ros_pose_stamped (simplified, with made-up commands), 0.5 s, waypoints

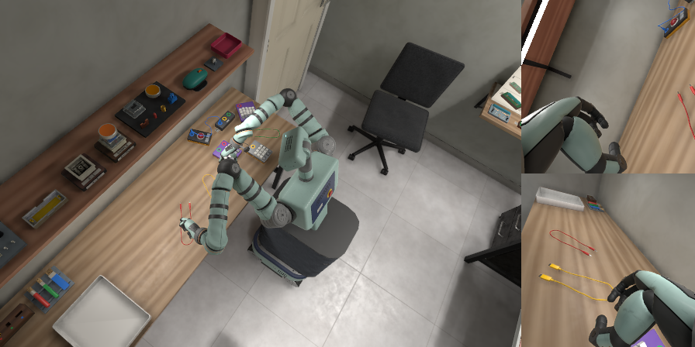R 475 103 118, -36 19 -91, 71 69 -13, 14, tips 15 21 90, 14 58 92, 5 37 63. L 394 513 242, 38 24 -89, -92 23 -33, 14, tips 14 -21 90, 14 -58 91, 5 -36 62. Base. Camera 39 744 1533, 18 -44 -88, -82 -56 12
right_pose: {position: {x: 0.4751, y: 0.1027, z: 0.1180}, orientation: {x: -0.392, y: -0.896, z: -0.015, w: 0.207}}
right_gripper: {position: 0.0139}
right_thumb: {thumb_x: 0.0146, thumb_y: 0.0208, thumb_z: 0.0904}
right_index: {index_x: 0.0142, index_y: 0.0580, index_z: 0.0917}
right_middle: {middle_x: 0.0053, middle_y: 0.0366, middle_z: 0.0629}
left_pose: {position: {x: 0.3939, y: 0.5130, z: 0.2417}, orientation: {x: -0.619, y: 0.751, z: -0.027, w: 0.230}}
left_gripper: {position: 0.0142}
left_thumb: {thumb_x: 0.0139, thumb_y: -0.0205, thumb_z: 0.0903}
left_index: {index_x: 0.0142, index_y: -0.0583, index_z: 0.0913}
left_middle: {middle_x: 0.0055, middle_y: -0.0364, middle_z: 0.0621}
base: {forward: 0.0000, left: 0.0000, turn_left: 0.000}

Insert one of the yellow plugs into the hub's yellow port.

right_pose: {position: {x: 0.4202, y: 0.2221, z: 0.0295}, orientation: {x: -0.272, y: -0.884, z: -0.113, w: 0.365}}
right_gripper: {position: 0.0138}
right_thumb: {thumb_x: 0.0146, thumb_y: 0.0206, thumb_z: 0.0904}
right_index: {index_x: 0.0143, index_y: 0.0574, index_z: 0.0916}
right_middle: {middle_x: 0.0053, middle_y: 0.0365, middle_z: 0.0633}
left_pose: {position: {x: 0.3939, y: 0.5130, z: 0.2416}, orientation: {x: -0.619, y: 0.751, z: -0.027, w: 0.231}}
left_gripper: {position: 0.0141}
left_thumb: {thumb_x: 0.0137, thumb_y: -0.0205, thumb_z: 0.0903}
left_index: {index_x: 0.0141, index_y: -0.0580, index_z: 0.0911}
left_middle: {middle_x: 0.0055, middle_y: -0.0364, middle_z: 0.0622}
base: {forward: 0.0000, left: -0.0001, turn_left: 0.000}
